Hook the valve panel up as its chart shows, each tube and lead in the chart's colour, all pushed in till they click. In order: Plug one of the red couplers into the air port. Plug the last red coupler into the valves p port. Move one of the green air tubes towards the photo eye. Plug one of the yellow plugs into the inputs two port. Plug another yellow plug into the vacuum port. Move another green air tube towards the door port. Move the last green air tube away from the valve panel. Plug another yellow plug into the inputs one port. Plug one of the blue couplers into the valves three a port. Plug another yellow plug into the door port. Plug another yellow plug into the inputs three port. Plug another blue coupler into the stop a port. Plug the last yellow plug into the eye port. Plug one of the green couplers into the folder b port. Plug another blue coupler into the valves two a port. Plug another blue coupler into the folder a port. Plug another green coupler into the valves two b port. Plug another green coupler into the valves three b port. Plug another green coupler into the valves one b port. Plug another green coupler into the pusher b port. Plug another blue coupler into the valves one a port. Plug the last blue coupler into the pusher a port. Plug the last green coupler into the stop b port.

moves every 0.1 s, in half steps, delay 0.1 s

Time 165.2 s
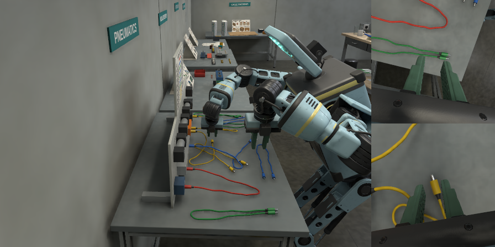C524 R535680615506586550599500488026e576605645 L562624478501597524600500497026e623607435

R500540502500490500500e498516498
R500538500
R500528500
R500518500
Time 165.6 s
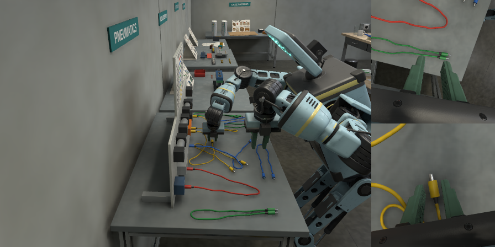C524 R535687615502587550600500496026e576608645 L562624478501597524600500498026e623606435

R500506500
hold
hold
R500500500500500500474
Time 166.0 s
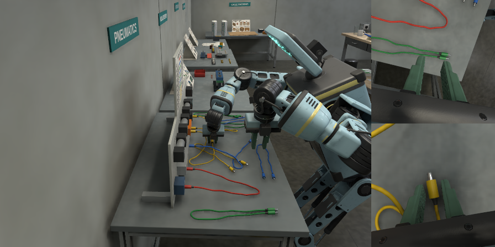C524 R535690615502587550600500496026e576609644 L562624478501597524600500498026e623606435

hold
hold
hold
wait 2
R500484500
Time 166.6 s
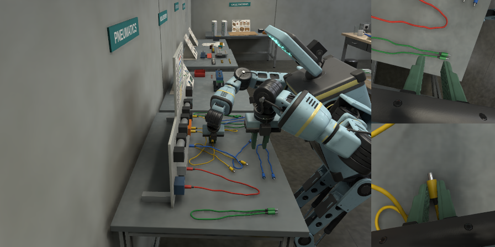C524 R535690615502587550600500496014e576609644 L562624478501597524600500498026e623606435

R500460500
R500424504500498500500
R501394514500490500500e514432527
R502380540500474500500e527416556
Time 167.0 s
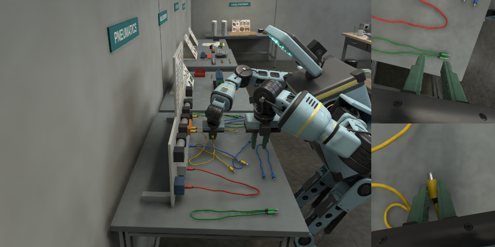C524 R535681616501587550600500497014e576605646 L562624478501597524600500498026e623606435

R506384568502456500500e541416586
R506412596502438500500e557430617
R507446614502426500500e570454634
R507476620502420500500e583482645
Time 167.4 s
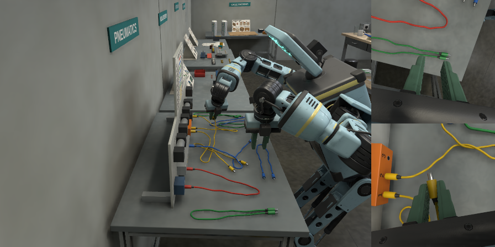C524 R536658629485586548596501529014e585587664 L562624478501597524600500497026e623606435

R507492620502420500500e597508649
R507498618502422502500e611526642
R507500614502424502500e622542629
R504500602502430502500e616550603
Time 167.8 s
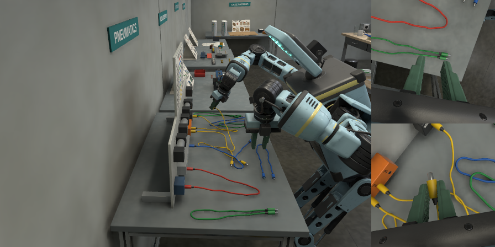C524 R537655655460586532563500578014e606587696 L562624478501597524600500498026e623607435

R502502594502438502500
R489506581502446502500e579558555
R468520564502458502500e538554530
R449530545502472500500e494538506
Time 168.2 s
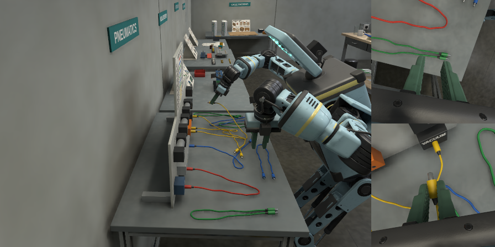C524 R537655676449585510520501598014e628599714 L562624478501597524600500498026e623607435

R435530524502486500500e465512488
R438520508e455502481
R456512501e467498484
R476504499
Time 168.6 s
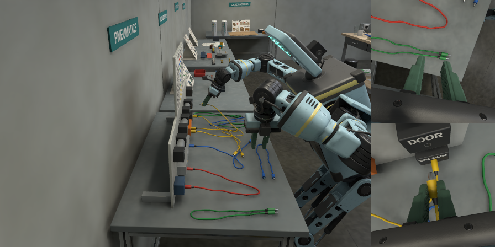C524 R525661682448585503506500600014e623604713 L562624478501597524600500498026e623607435

hold
R498498500
hold
hold
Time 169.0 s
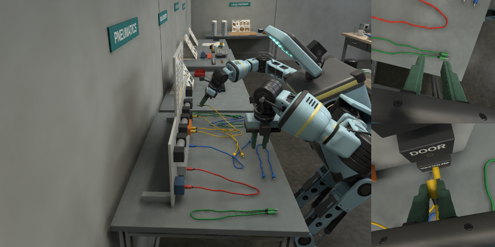C524 R522662682448585504507500600014e621604712 L562624478501597524600500498026e623607435

hold
R496500500
R492500502
R486498505
R482498507
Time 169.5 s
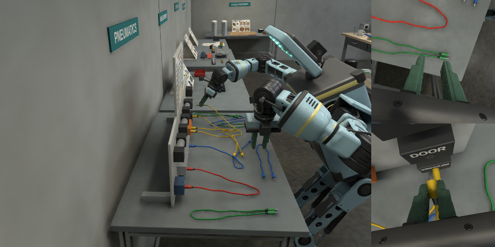C524 R521662683448585504507500600014e620604711 L562624478501597524600500498026e623607435

R484498507500498500500
R490498505
R496500502
hold
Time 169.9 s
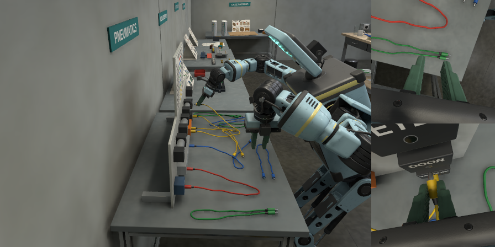C524 R518661684448585503506500600014e618604710 L562624478501597524600500497026e623607435

R500500500
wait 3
R500498500
R498498500
R496498500
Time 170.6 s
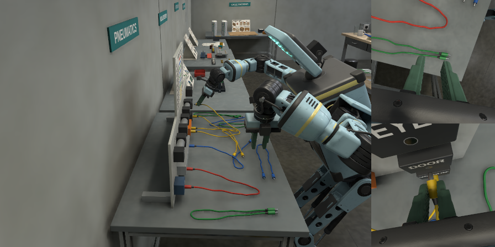C524 R518661684448585503506500600014e618604710 L562624478501597524600500497026e623607435

R494500500
R490502501
R486504503
R484502501
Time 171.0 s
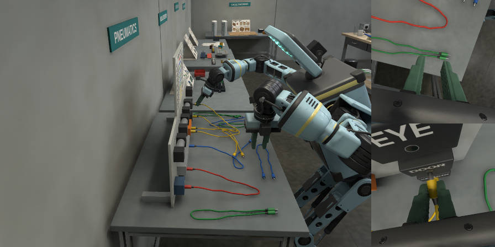C524 R515661684448585503506500600014e616604709 L562624478501597524600500498026e623607435

R484498501498500502500
R478500501498500504500
R474500502500500506500
R476500503
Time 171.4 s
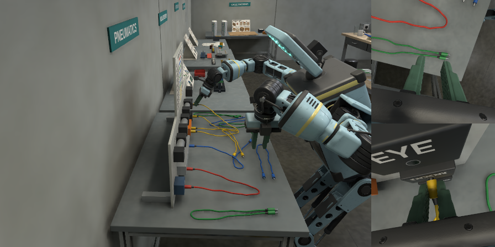C524 R513661684447585502506501600014e615604708 L562624478501597524600500497026e623607435

hold
hold
hold
R494500502500500502500
R502498500500500500500
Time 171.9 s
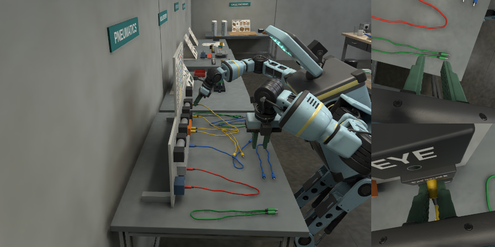C524 R513661684447585502506501600014e614604708 L562624478501597524600500498026e623607435

R504498500
R504498500500500500500
hold
hold
R502498500500500498514
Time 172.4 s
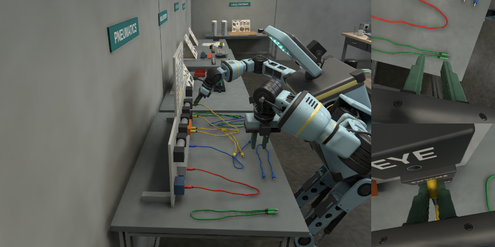C524 R513661684447585503506501600014e614604708 L562624478501597524600500498026e623607435

R504498500500500498512
hold
R500500500
R500500500
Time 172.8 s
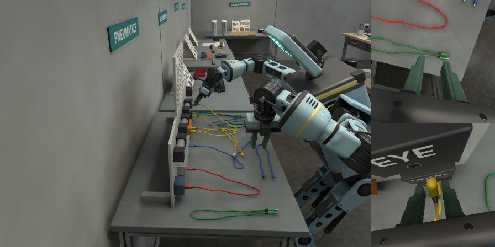C524 R513661684448585502506501600026e614604708 L562624478501597524600500497026e623607435

R512496499e508492504
R526488496
R547480489500498500500
R563478478500492500500
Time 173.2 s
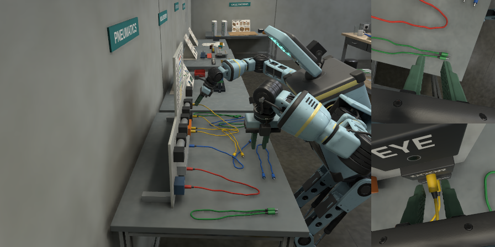C524 R516660684448585503506501600026e616603709 L562624478501597524600500497026e623607435

R563484454500480500500
R556496427500468500500e527498512
R550506403500458498500
R550510389502452498500
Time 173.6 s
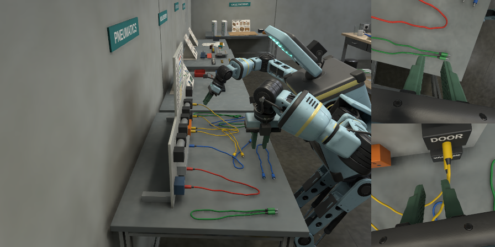C524 R529656674448585495492500600026e625603714 L562624479501597524600500498026e623607435

R549514383500448498500
R549512381500448500500e479496489
R549512383500448500500e471486482
R549512383500448498500
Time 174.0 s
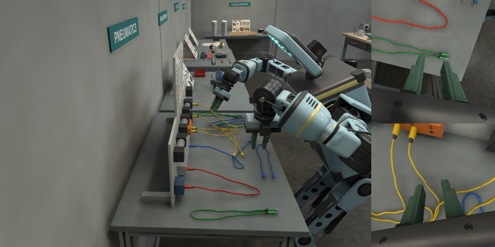C524 R540659649454586477456500590026e623603713 L562624478501597524600500498026e623606435

R549512383500448498500
R549510383500450500500
R549512385500450500500e443488457
R551512383500448498500
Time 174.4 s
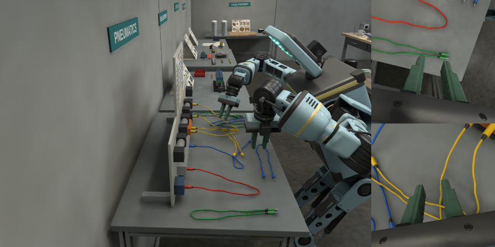C524 R550661623466586462425500566026e613601707 L562624478501597524600500498026e623607435

R549512383500448500500
R549514385500450500500
R548520389500452500500e434502428
R544530395500454500500e435508422
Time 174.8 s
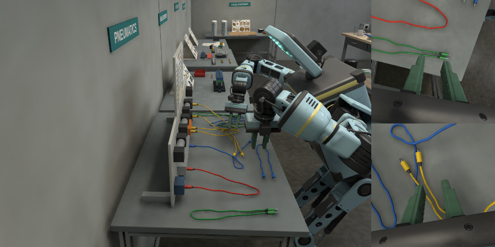C524 R561664598483586452405500533026e599600694 L562624478501597524600500498026e623607435

R535548416500462500500
R525562442500474500500
R512554471500488500500
R504534492
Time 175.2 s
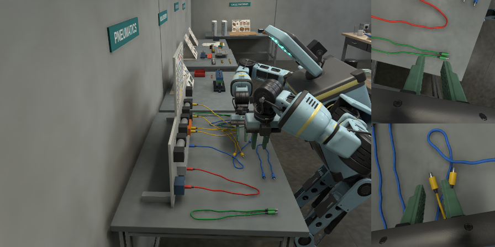C524 R569674579498587450400500505026e587605679 L562624478501597524600500498026e623606435

R500516500500500500500
hold
hold
hold
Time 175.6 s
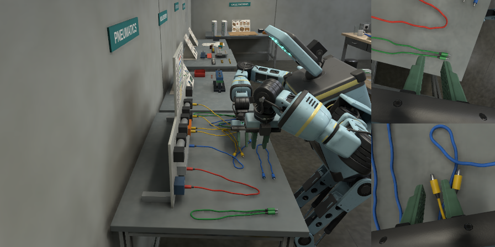C524 R569679578499587450400500503026e585608678 L562624478501597524600500497026e623606435

R502506500500496500497
R504512500500490500500
R502524500500490500500e496510494
R500534500
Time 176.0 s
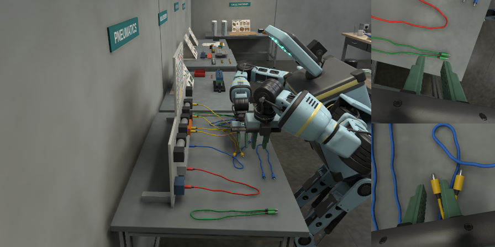C524 R570681578501587450400500499023e585609678 L562624478501597524600500497026e623606435

R500540498
R500538500
R500528500
R500516500
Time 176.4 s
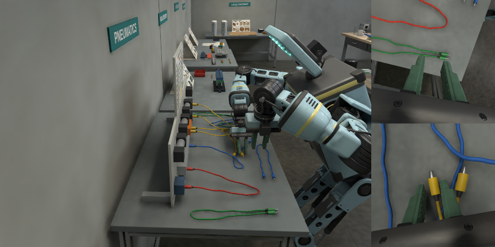C524 R570689578502587450400500497023e584613676 L562624478501597524600500498026e623607435

R500508500
hold
hold
R500500500500500500478
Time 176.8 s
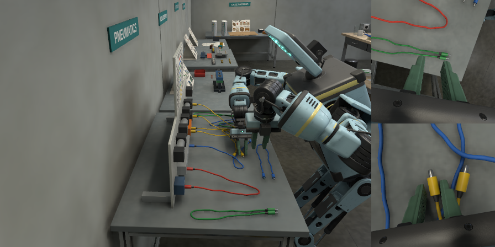C524 R570690578501587450400500497023e584614676 L562624478501597524600500498026e623606435

hold
hold
hold
hold
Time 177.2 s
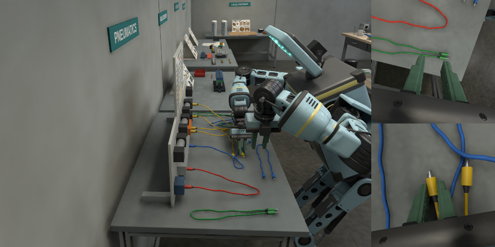C524 R570690578501587450400500497014e584614676 L562624478501597524600500497026e623607435

hold
R500486500
R500466502
R498432504500502500500e511458513
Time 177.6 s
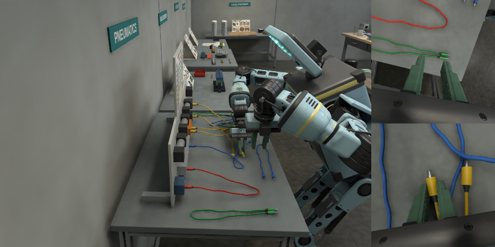C524 R570688578501587450400500498014e584614676 L562624478501597524600500498026e623607435

R496404508500506500500e517440519
R487384525500520500500e530432534
R477382547500536498500e545436547
R462396570498554500500e560438561
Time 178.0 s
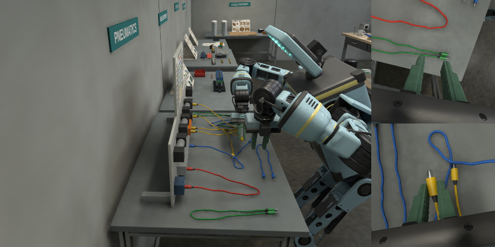C524 R568667582495586450400500509014e588602681 L562624478501597524600500498026e623607435

R455426587498568500500e564450558
R450458595500574500500e559464553
R448484597500576500500e549482541
R446498597500576500500e540492536
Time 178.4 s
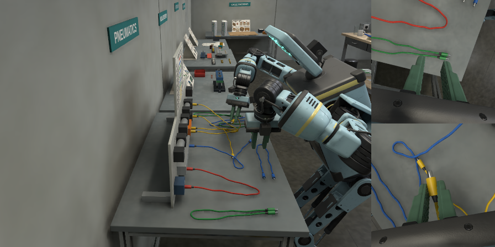C524 R558653601471586458417500556014e601591693 L562624478501597524600500498026e623606435

R446506597500578500500e530496526
R448522597500578500500e517504517
R448542595500576500500e503518510
R445566589500572500500e488528503
